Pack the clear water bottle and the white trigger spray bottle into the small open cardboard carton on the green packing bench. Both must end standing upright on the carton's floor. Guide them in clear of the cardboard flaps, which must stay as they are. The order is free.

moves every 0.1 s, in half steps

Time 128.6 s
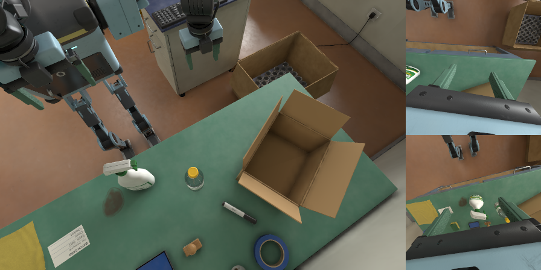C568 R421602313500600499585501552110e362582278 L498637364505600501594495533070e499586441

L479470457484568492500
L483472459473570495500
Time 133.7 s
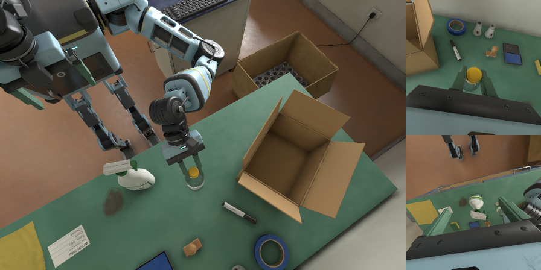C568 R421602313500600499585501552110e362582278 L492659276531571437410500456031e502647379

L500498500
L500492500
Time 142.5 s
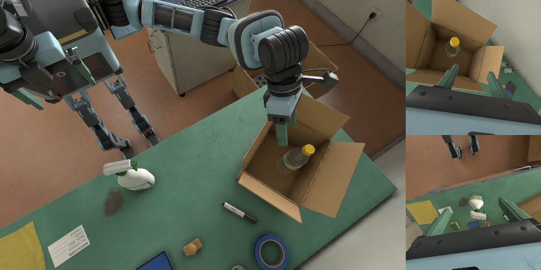C568 R421602313500600499585501552110e362582278 L548625297525586456452471417066e509619383

L365488479502488558500
L365498476504488559500e488502467
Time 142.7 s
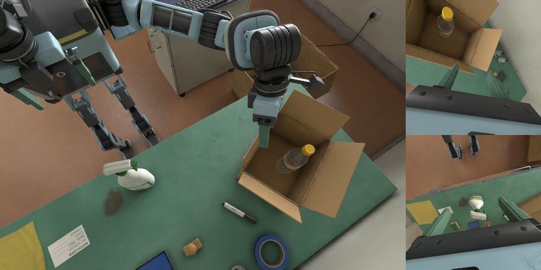C568 R421602313500600499585501552110e362582278 L534624295509590457463463415066e508619379

L363502475507486561500e487502471
L364502477510484560500e491492476
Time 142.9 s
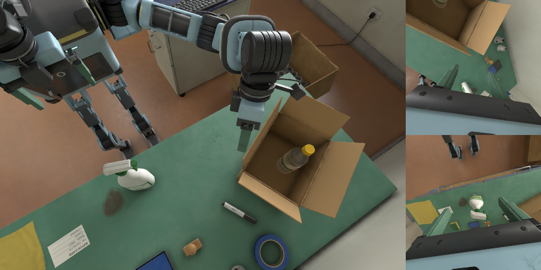C568 R421602313500600499585501552110e362582278 L523624293496591459473460413066e506619376

L364502477515486561500e492488479
L364502477517486560500e491490476
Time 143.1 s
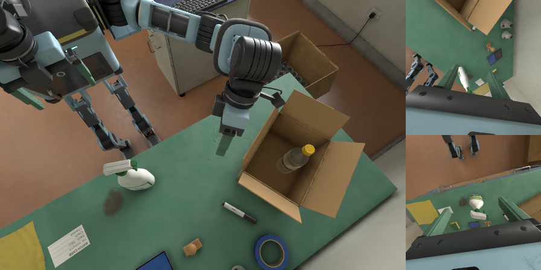C568 R421602313500600499585501552110e362582278 L505624291475590464489461409066e506618374

R500500500 L365504476521486557500e485508467
L366504477523486554500e480524460
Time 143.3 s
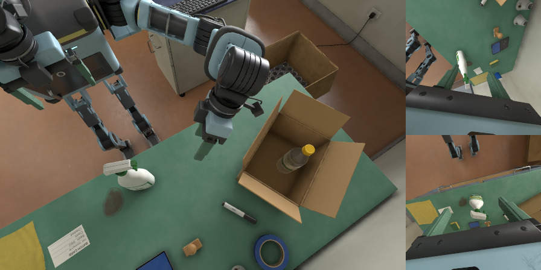C568 R421602313500600499585501552110e362582278 L491625288459586469502467406066e504618371

L365508479524490552500e478534459
L367510480525492548500e476536462
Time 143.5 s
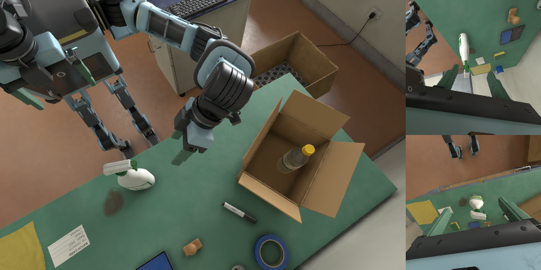C568 R421602313500600499585501552110e362582278 L477626286445580475511477403066e502621367

L373516481523492542500
L379520482522494537500
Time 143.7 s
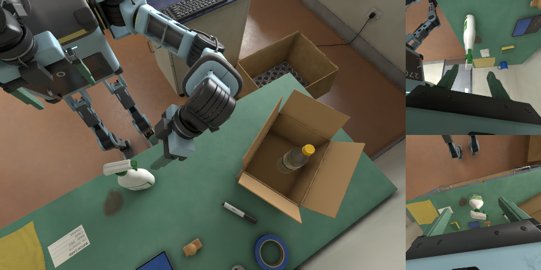C568 R421602313500600499585501552110e362582278 L463627284435573480516488402066e499625363

L399526485519496530500
L420524489515498521500
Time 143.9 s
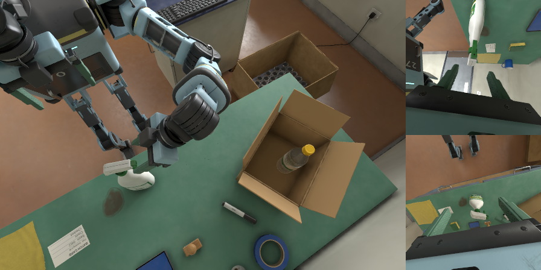C568 R421602312500600499585501552110e362582278 L453630283428567484518496402066e497630360

L448520494509498512500
L470512496503498507500
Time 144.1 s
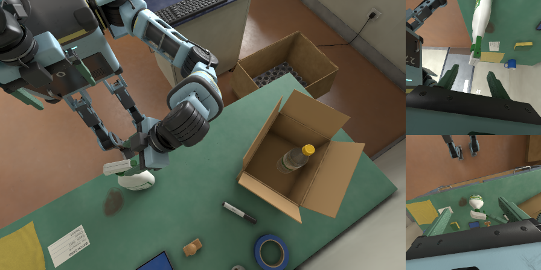C568 R421602313500600499585501552110e362582278 L448632283426565485519499402066e495633359

L487506499501500503500
hold
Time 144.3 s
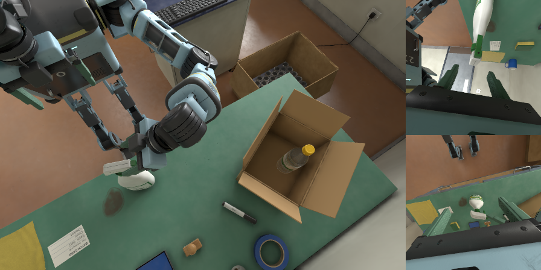C568 R421602313500600499585501552110e362582278 L447632283425564485519500402066e494634358

hold
hold
L492510498
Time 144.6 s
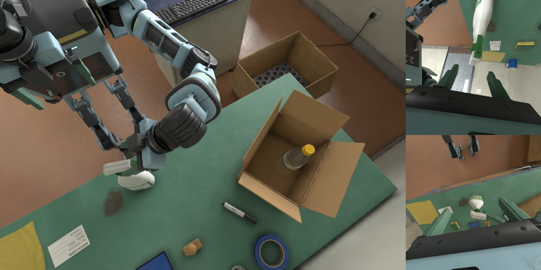C568 R421602313500600499585501552110e362582278 L447632282425564485519500402066e494634358

L480524495500502500500
L467540492502504501500
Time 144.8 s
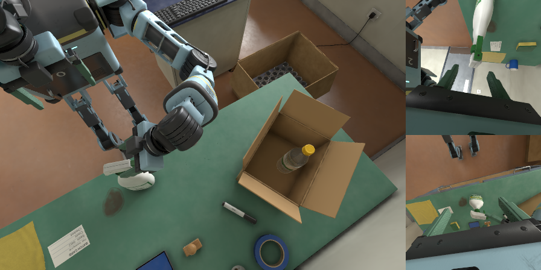C568 R421602313500600499585501552110e362582278 L444636282425564486518500402066e494636358

L461546490502504501500e490520494
L461546490
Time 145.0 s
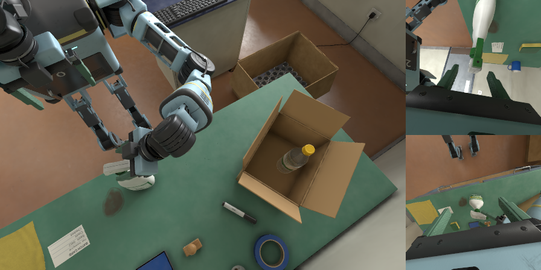C568 R421602312500600499585501552110e362582278 L439641281424564488517501401066e492638357

L466540494
L476528497
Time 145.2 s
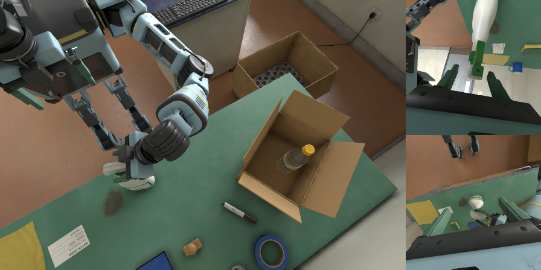C568 R421602313500600499585501552110e362582278 L436645280424564488516501401066e491640357

L485518498
hold
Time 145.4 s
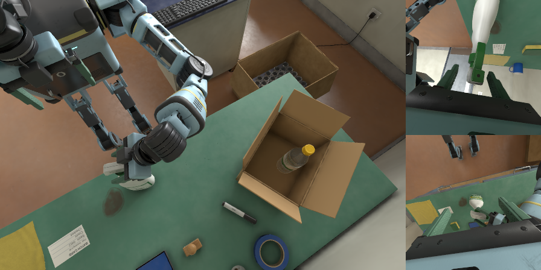C568 R421602313500600499585501552110e362582278 L435647280424564488516501401066e491642357

hold
hold
hold
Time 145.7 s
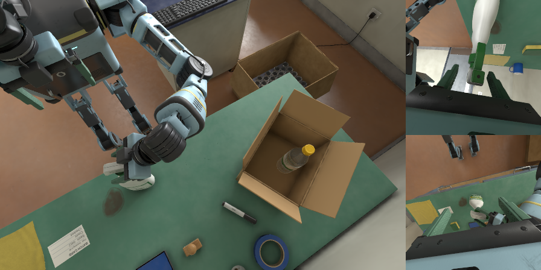C568 R421602313500600499585501552110e362582278 L435646280424564488516500401066e491642357

L500500500500500500460
L500500500500500500460
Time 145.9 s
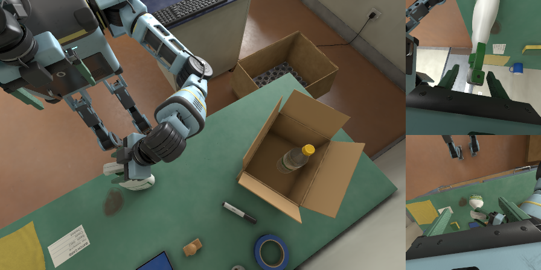C568 R421602313500600499585501552110e362582278 L435646280424564488517500401056e491642357

L500500500500500500460
L500500500500500500460
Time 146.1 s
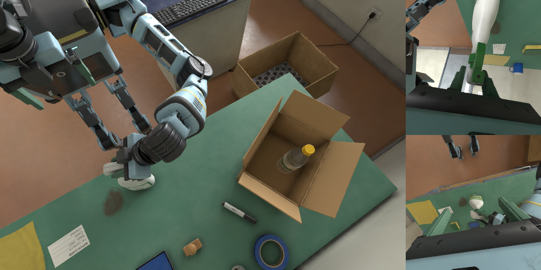C568 R421602313500600499585501552110e362582278 L435646280424564488517500401028e491642357

L500500500500500500465
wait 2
L500492500
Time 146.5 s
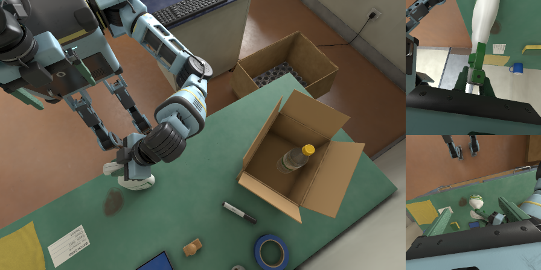C568 R421602313500600499585501552110e362582278 L435646280424564488516500401024e491642357

L500484500
L500464500
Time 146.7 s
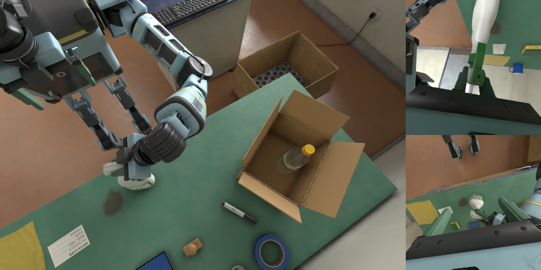C568 R421602312500600499585501552110e362582278 L435646280425565488517501401024e491641356

L500444500
L502422501
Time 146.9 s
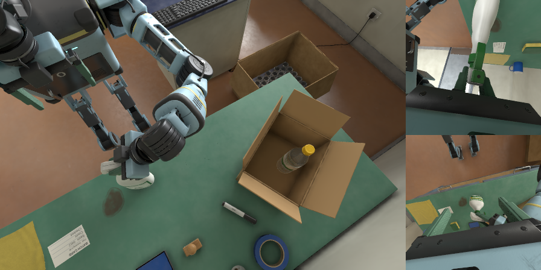C568 R421602312500600499585501552110e362582278 L435641280425565488517501401024e491639355

L502408501
L500394500497494501500
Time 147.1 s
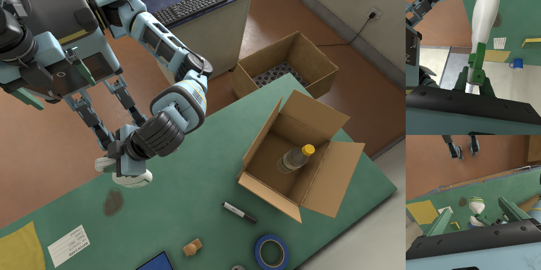C568 R421602312500600499585501552110e362582278 L435631280425565488517501401024e490633353

L501384498496486502500e505432489
L512374496496472502500
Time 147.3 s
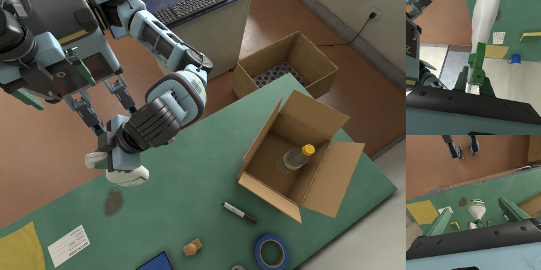C568 R421602312500600499585501552110e362582278 L435619280425565484521501402024e491627352

L526374492499458502500
L545384492500450500500
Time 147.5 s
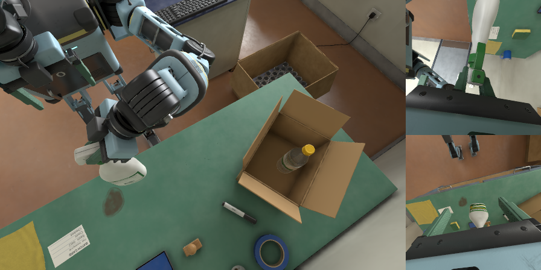C568 R421602312500600499585501552110e362582278 L438606279429565473536501407024e492619352

L562398491499446502500
L582416489497444501500
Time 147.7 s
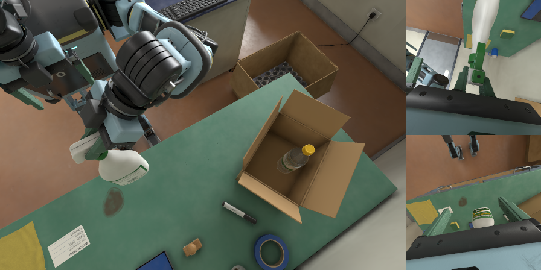C568 R421602312500600499585501552110e362582278 L444595278435565460553501415024e494612355

L591432490497446501500
L598450490499446502500e523462542
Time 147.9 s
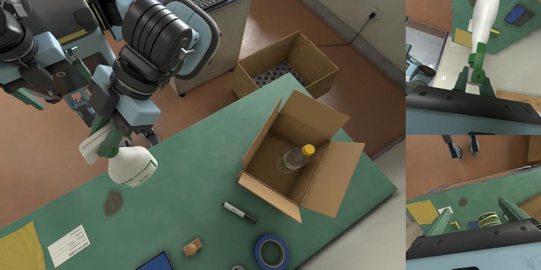C568 R421602312500600499585501552110e362582278 L454588276445565447569500428024e496607359

L601462492501444503500
L601472492499444502500
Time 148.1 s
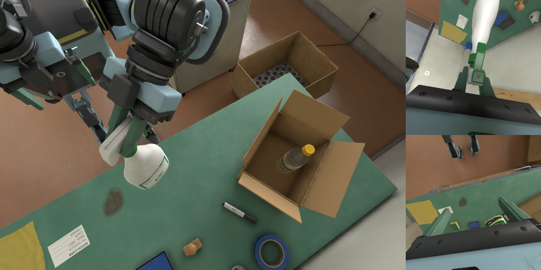C568 R421602312500600499585501552110e362582278 L465584275457565437583500444024e499604363

L600474493499446502500
L600476493499446502500
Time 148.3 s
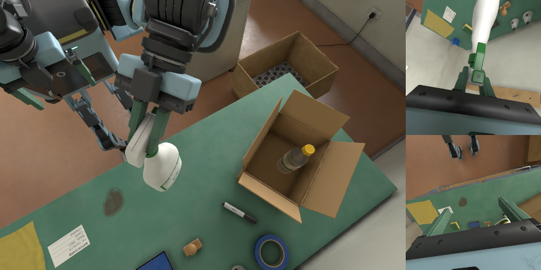C568 R421602312500600499585501552110e362582278 L476582274471564429593500462024e500602367

L601476496500446500500
L603476497500444500500
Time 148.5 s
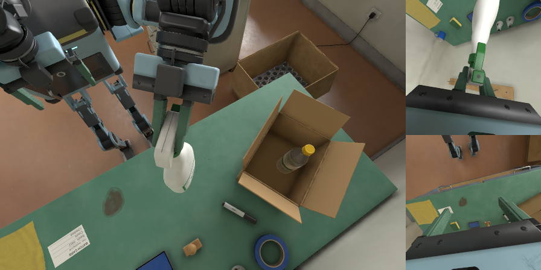C568 R421602312500600499585501552110e362582278 L484580273482564426597500477024e501599369

L602476499499444502500
L602476499499446502500e494466506
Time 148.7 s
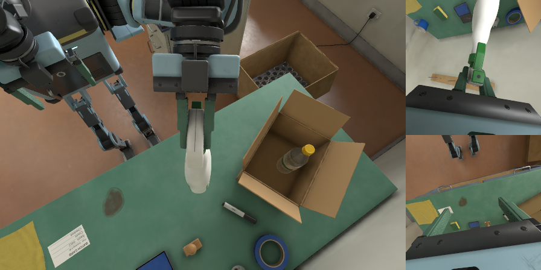C568 R421602312500600499585501552110e362582278 L498577273502564423600500503024e501597370

L603476500500446500500
L607478505500444500500
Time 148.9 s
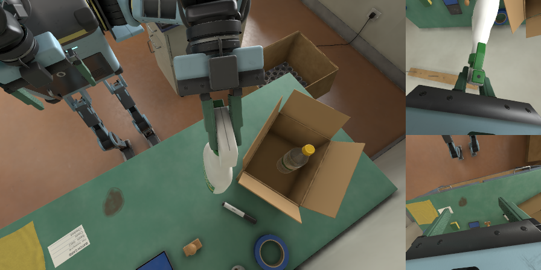C568 R421602312500600499585501552110e362582278 L509575272517564425597500522024e500593370

L610482511499444502500
L615488519499446502500
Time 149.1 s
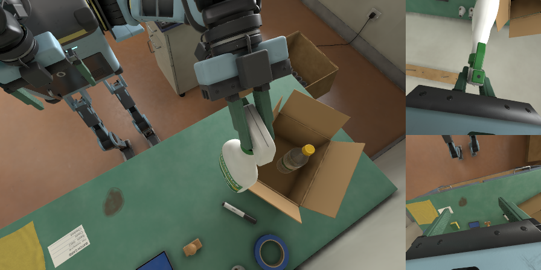C568 R421602312500600499585501552110e362582278 L521574273532564430591501542024e498590369

L619494528502446501500
L611506540502450501500
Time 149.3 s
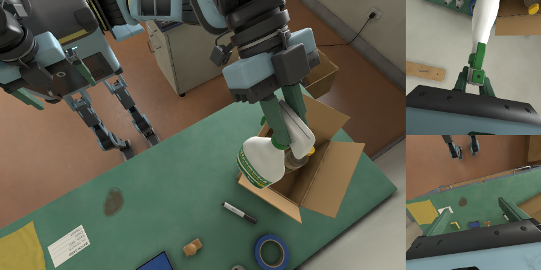C568 R421602312500600499585501552110e362582278 L535573276545564438580501559024e497588368

L597514548500458500500e503494511
L574520548500470500500e512502519
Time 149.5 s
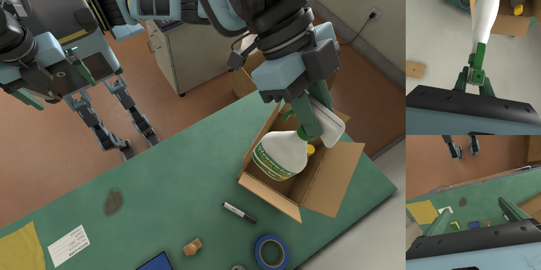C568 R421602312500600499585501552110e362582278 L543574279553564445572501569024e497587369

L554516542500480500500
L532510529500488500500
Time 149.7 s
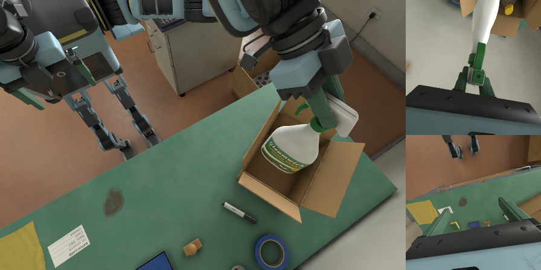C568 R421602313500600499585501552110e362582278 L552577285559564451564501577024e498588371

L517506518
hold
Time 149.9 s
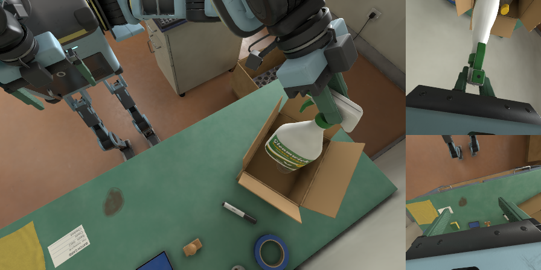C568 R421602313500600499585501552110e362582278 L554578287560564452562501579024e499589372

L499496502500500500500
hold
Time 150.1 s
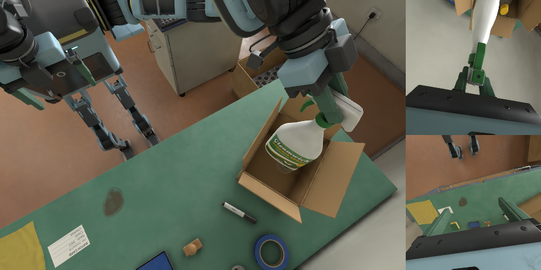C568 R421602312500600499585501552110e362582278 L555579287560564453562501579024e499589372

hold
hold
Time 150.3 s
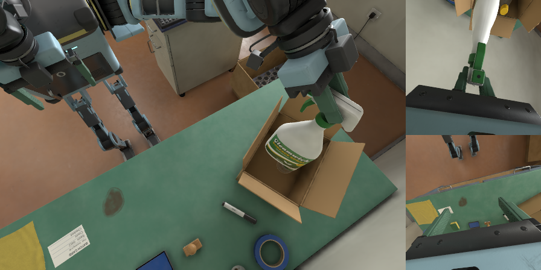C568 R421602312500600499585501552110e362582278 L555578287560565453562500579024e499589372

hold
hold
L496494502
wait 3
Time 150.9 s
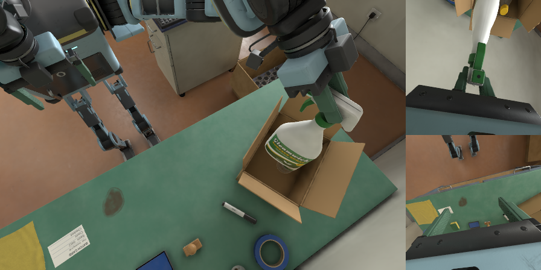C568 R421602312500600499585501552110e362582278 L555578287560565453562500579024e499589372

L500508500
L502526497
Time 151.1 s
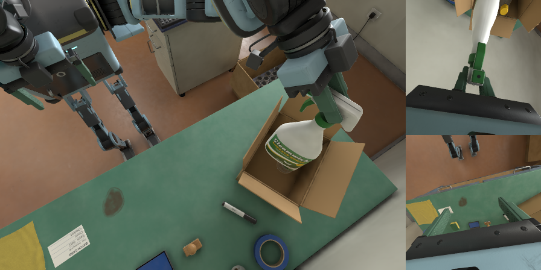C568 R421602312500600499585501552110e362582278 L555579287560564453562501579024e500589372

L509554494
L512574491501500498500
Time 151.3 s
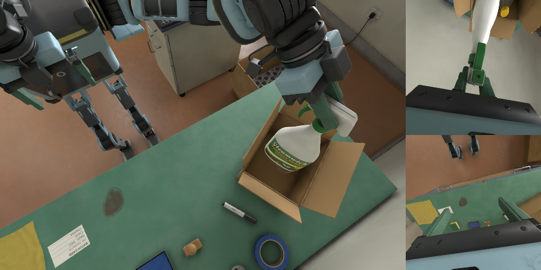C568 R421602312500600499585501552110e362582278 L555583287560564452562501579024e501593373

L512590488501500498500
L509594489e520552521
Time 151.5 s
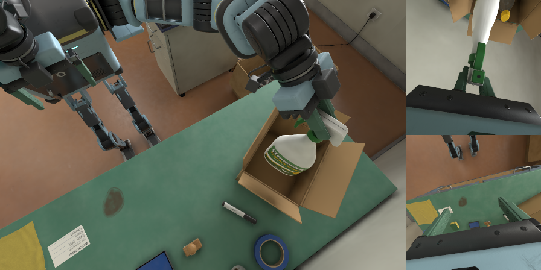C568 R421602312500600499585501552110e362582278 L557595285561564452562500579024e504600375

L507596493e518546520
L505598496e515548521
